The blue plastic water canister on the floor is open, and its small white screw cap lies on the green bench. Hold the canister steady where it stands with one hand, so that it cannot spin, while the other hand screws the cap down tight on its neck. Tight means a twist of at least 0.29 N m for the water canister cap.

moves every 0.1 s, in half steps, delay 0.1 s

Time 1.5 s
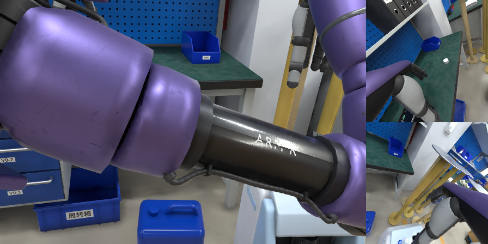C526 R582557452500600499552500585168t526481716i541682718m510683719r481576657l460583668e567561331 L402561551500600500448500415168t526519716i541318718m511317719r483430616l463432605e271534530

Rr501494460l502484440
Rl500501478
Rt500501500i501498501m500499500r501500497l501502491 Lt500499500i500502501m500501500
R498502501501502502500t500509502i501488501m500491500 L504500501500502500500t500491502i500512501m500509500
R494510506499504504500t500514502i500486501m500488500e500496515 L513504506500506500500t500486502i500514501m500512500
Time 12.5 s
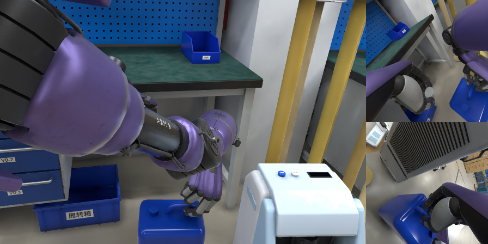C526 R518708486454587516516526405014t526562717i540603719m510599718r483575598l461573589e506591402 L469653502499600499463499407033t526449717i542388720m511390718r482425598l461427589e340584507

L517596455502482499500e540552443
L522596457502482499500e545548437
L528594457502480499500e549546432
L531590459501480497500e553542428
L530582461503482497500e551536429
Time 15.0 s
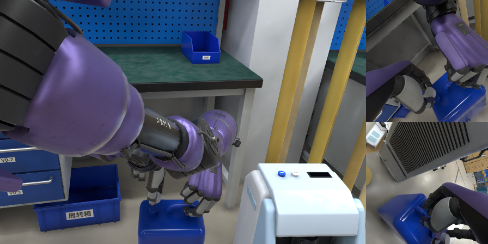C526 R518707486454587516516525405014t526562717i542603719m511599718r483575598l461573589e506591402 L482696484500600499493499400034t527449717i542387720m511390718r482425597l461427588e362602477

L498528501
L497532499m500508497
L497530499t504471492i497520494m500510496e506504487
L497522499t504467490i497522493m500512495e508502491
L500516500t504466489e505502490
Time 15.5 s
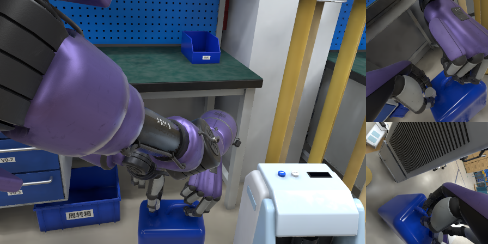C526 R518707486454587516516526405014t526562717i542603719m511599718r483575598l461573589e506591402 L482704485499600500493499400034t527449717i542387720m511390719r482425597l461427588e363604474

L499514498i496522493e507502489
L497514499t504469491i496520494m500510496
L497512499t505466489i496522493m500512495
L499510498t504472492i497520494m500509497
L499506498t504477494i497517495m500507498
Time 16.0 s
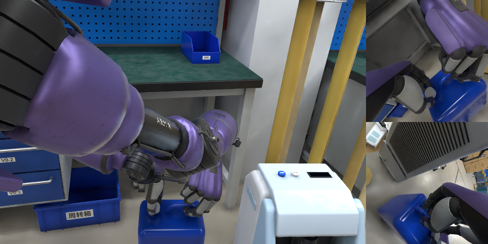C526 R518707486454587516516525405014t526562717i542603719m511599718r483575598l461573589e506591402 L482708485500600500493500400033t526448717i542387720m511390719r482425597l461427588e363605473

L499506498
Lm500507497
hold
Rt501532488m499490496
hold
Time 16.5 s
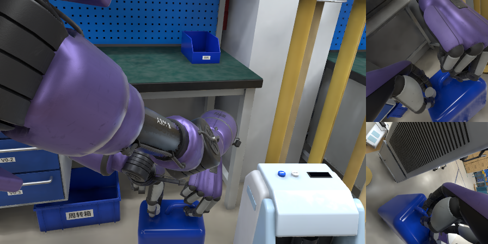C526 R518707486454587516516525405014t526561717i542603719m511599718r483575598l461573589e506591402 L482709485500600500493500400034t527449717i542387720m511390719r482425597l461427588e363605472

hold
L499504498
L499510498
L497512499
L498508501502506499500
L500504500502540499500t503472492i497518494m499509497e467494540
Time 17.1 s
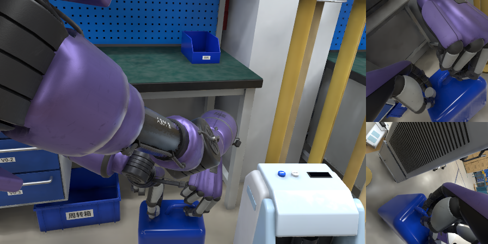C526 R518708486454587516516525405014t526562717i542603719m510599718r483575598l461573589e506591402 L482711484500600500493500400034t527449717i542388720m511390719r482425597l461427588e363606471

L501504502500576500500t504467489i497521493m499511495
L498504501497596499500t504465489i497522493m499512495e418468604
L498504501495596497500t504472492i497517495m500510496
L496502499495562497500t502489498i498506499m500504499
L496502499494522496500t500501500i500499500m500499500l500500501
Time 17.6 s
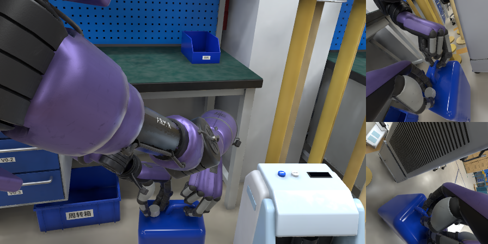C526 R518708486454587516516525405014t526561717i542603719m510599718r483575598l461573589e506591402 L482712485498600502429500430033t526449717i542388719m510390718r482425597l461427588e348599491

Ri496480492m500490496 Lt499502500i500498500m500498500l500500501
Lt500503500i500497500m500497500l501500500
Lt500504500i500497500m500496500l501500500
Lt500505500i500495499m500493500r500501503l501501503
R494500494 L497498499500500500500t500503500m501494500r500504511l501504509
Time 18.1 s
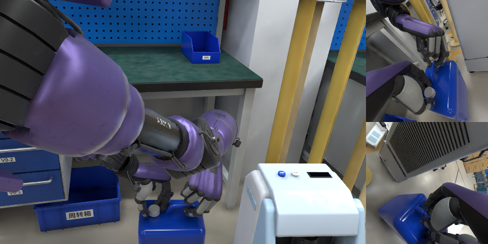C526 R518708486454587516516526405014t526562717i541603719m511600718r483575598l461573589e506591402 L482712485500600500427500432045t525454717i542383719m510384719r482425598l461427589e344598494

Lt501501500i500498500r500503508l501502506
Lr500503511l502502508
Lr500501508l501499505
L502498499500488500500r500501507l501500503e520502485
L504498499500472500500l500500503
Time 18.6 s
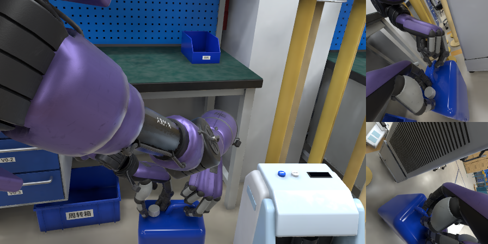C526 R518708486454587516516526405014t526562717i541603719m511600718r483575598l461573589e506591402 L482712485500600500429500430049t526456717i542381719m511380719r483429614l462430601e345598494

L504498499500448500500r500500502
L501500497501428502500e570536417
L501500496503418503500l501501501
L501500497506420504500t500498500i500504500m500503500l501502502e599516395
L500500494506448504500t500489500i500512500m500511500
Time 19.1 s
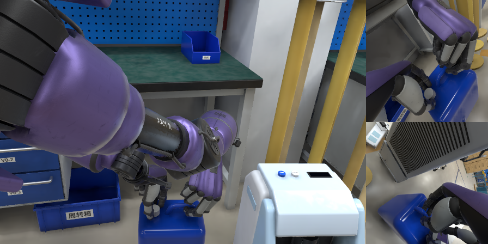C526 R518708486454587516516526405014t526562717i541603719m511600718r483575598l461573589e506591402 L483712485502600497478498402049t526456717i542381719m511380719r483429616l462431603e355605480

L499498496506482504500i500512500m500511500
Lt500500501i499506500m500510500
L498498501503502501500t501490497i498505498m499503498r500500498l501499498
Lt502475492i497511495m499508495r500500495l501499496
L499498498500504500500t503462487i497517494m499513493r500500495l501499495
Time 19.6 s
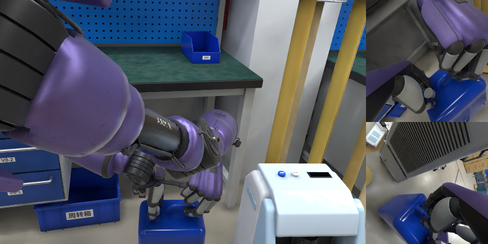C526 R518708486454587516516526405014t526562717i541603719m511600718r483575598l461573589e506591402 L483712485500600500494500400035t527450717i541389720m511389719r483429614l463431602e363606471

L498496501500536500500r500500495l501499496
L499496503500574500500t503465489i497520494m499515494r500500495l501499496e434482582
L499496503499596498500r500499495l501499496
L499496503497598499500t503470491i498517495m500513495e422454605
L497494503495566497500t501487497i499507498m500505498r500500501l500500501
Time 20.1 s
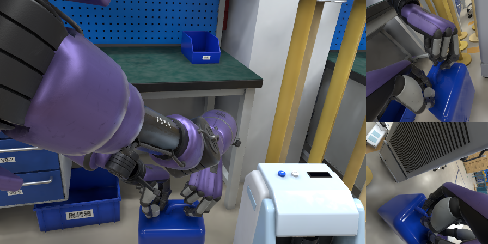C526 R518708486454587516516526405014t526561717i541603719m511599718r483575598l461573589e505591403 L483712484498600502434500424034t526449717i542389719m510389719r483429606l463430595e349600490

L497494503494526496500t501500500i500499500m500499500r500500503l500501503
Lt500502500i499498500m500498500
Lt500503500i500497500m500497500r500500501
Lt500503500i500497500m500496500
L499498498t500503500i500497500
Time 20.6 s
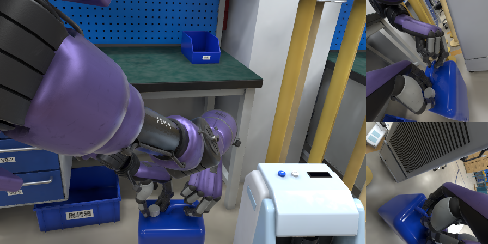C526 R518708486454587516516526405014t526561717i541603719m511599718r483575598l461573589e505591402 L483712485500600500426500433042t527453717i542385719m510385719r483429609l463431598e345598494

Rm499491497
Lt500501500i500498500m500498500r500500502l500500502
Li500498500r499500504l500500503
L499498498500498500500l500500503
L499498498500466500500m501499500r499500504l500500503e530520463
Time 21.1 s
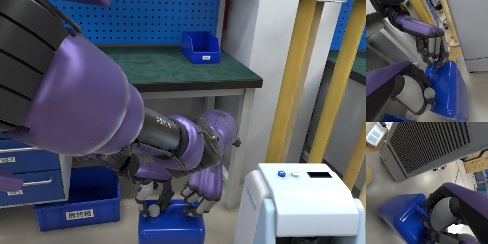C526 R518708486454587516516526405014t526561717i541603719m510599718r483575598l461573589e505591403 L483712485500600500427500432047t526455717i542381720m510382719r483430613l462431601e345598494

L499500498500426500500t500501500
L501500496501406502500r500500502l501501502e588542390
L501500496503404503500t500499500i500502500m500501500
L501498496506432504500t500490500i500511500m500510500
L498500492506472506500t500489500i500512500m500512500
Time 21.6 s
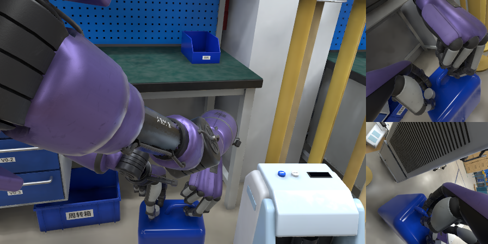C526 R518708486453587516516526405014t526561717i541603719m510599718r483575598l461573589e505591403 L483712485502600497488497401046t526454717i542382720m511382719r482430616l462432604e358606476

Lt500490500i500506500m500511500
Lt501492498i499504498m499503498r500500499l501500499
Lt502478493i498510496m499509495r500500495l501499496
Lt503465488i497517494m499516492l501499495
L498500501502530499500t503465488i497518494r500500495l501499496e479492532
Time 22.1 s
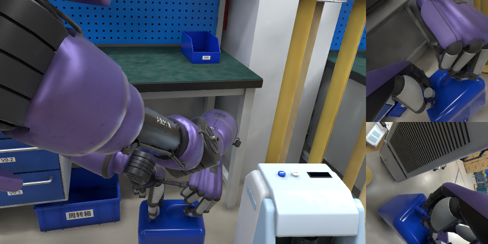C526 R518708486454587516516526405014t526561717i541603719m510599718r483575598l461573589e505591403 L483712485500600499494499400035t527449717i542389719m511387719r483430612l463431600e363606470

L498498501502568499500t503464489i497519495m499518493r500499495l501499496
L499498503499592498500r500499495l501499496e420472604
L499498503496600499500t503466490i497518495m499517493
L497498503495574497500t501483496i499508498m500508497r500500499l501500500
L497496503494532496500t500499500i500499500m500499500r500500503l500501503e472480536
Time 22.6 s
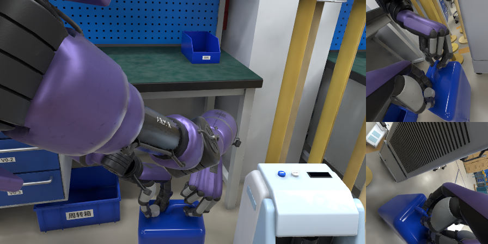C526 R518708487454587516516526405014t526561717i541603719m510599718r483575598l461573589e505590403 L483712485498600502431500427034t527449717i542389720m510388719r483429606l463429595e349600489

L496498501496506495500t500501500i500498500m500498500
Lt499502500i500497500m500497500
Lt500503499i500496499m500496499
L500498500t499504500i500494500m500495500r500500502l501500502
Lt499504500r500500504l500500503
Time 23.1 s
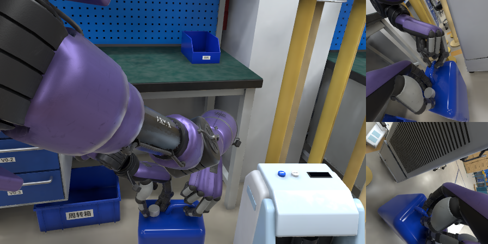C526 R518708486453587516516526405014t526561717i541603719m510599718r483575598l461573589e505590403 L483712485500600500426500432045t527454717i542383719m510382719r483430610l463430599e344598494

Lt499501500l500500503
L499498498500474500500r499500504l500500503
L499498498500432500500m501500500l501501502e556538425
L500500494501408502500l501501502
L503500495503404503500r500500501e609528381
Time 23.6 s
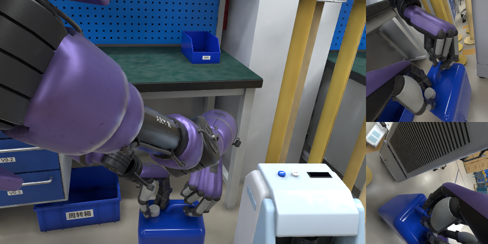C526 R518708486453587516516526405014t526561717i541603719m510599718r483575598l461573589e505590403 L483712485502600498461499408048t526455717i542381720m511381719r482430615l463431603e352604483

L500502494504426505500t500493501i500510500m500509500e603502408
L500498494506464506500t500489501i500514500m500513500
L499496498t500489500m500512499
Lt501494498i499504498m499503498
Lt502479493i498509496m499509495r500499496l500500497
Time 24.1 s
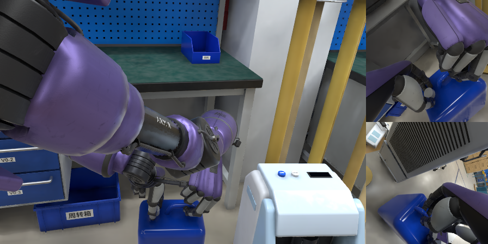C526 R518708486454587516516526405014t526561717i541603719m510599718r483575598l461573589e505591403 L483712485500600499494499400036t526451719i543390721m512388721r483430616l463431604e364605471

Lt503466489i497515494m499515493r500500495l501499495
L498496501502522499500t504463488i497518494m499517493r500500495
L498496501500560500500t503463488i497519494m499518493r500500495l501499496e446488568
L499496503499590498500r500499495l501499496
L499496503497600499500r500499495l501499496e417458609
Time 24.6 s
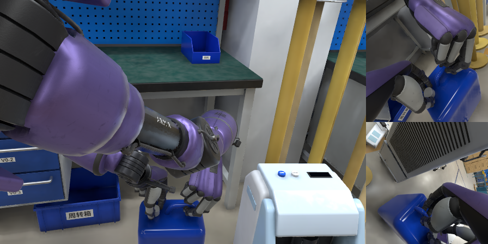C526 R518708487454587516516526405014t526561717i541603719m510599718r483575598l461573589e505591403 L483712485499600502456501410033t527449717i542390719m511389719r483429608l463430597e355602483

L498494501495582497500t502479494i498510497m500510496r500500499l501500499
L496494501494540496500t500498500i500501500m500501500r500500503l500501502
Lt500501500i500498500m500499500l500501503
Lt499502500i500498500m500497500r500500502
Lt500503499i500497499m500497499
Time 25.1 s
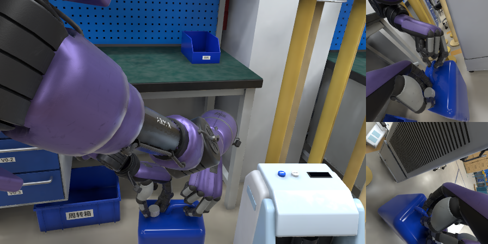C526 R518708486454587516516526405014t526561717i541603719m510599718r483575598l461573589e505591403 L482712485499600500426500432038t527451718i543387720m511387720r483429609l462430598e346596495

L500496500499500498500t500505500i499493500m500494500r500500502l500500502
Lt500505500i499494500m500495500r500500504l500500503
Lt499502500
Lr499500504l501500503
Rt501531488i497479492m500492497
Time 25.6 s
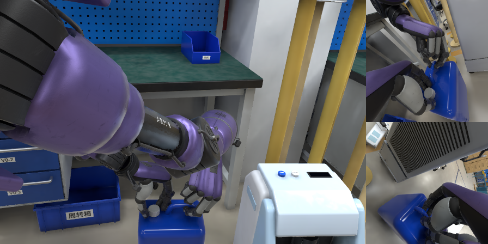C526 R518708486453587516516526405014t526561717i541603719m510599718r483575598l461573589e505591403 L483712485500600500426500432049t526456717i542380720m511381720r483430613l462431601e345597495

L499500498500482500500i500501500l501501502e524508477
L499500498500442500500r500500501l501501502
L501498496501410502500e579544401
L500500494501402504500
L501500496504418505500t500494500i500507500m500507500
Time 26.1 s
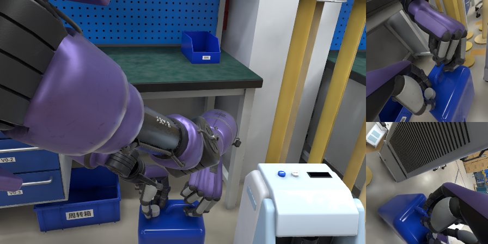C526 R518708486454587516516526405014t526561716i541602719m511599718r483575598l461573589e505590403 L483712485502600497466498406048t526455717i542381719m511380720r483430616l463432604e352602485

L500500494506458504500t500489500i500512500m500513500
L498498494508490504500t500489501i500512500m500513500
Lt501496499i499500499m500500498r500500499l500500499
Lt502482494i498505497m500505495r500500495l500499496
L499502498501500502500t503469489i497512495m499512493l501499495
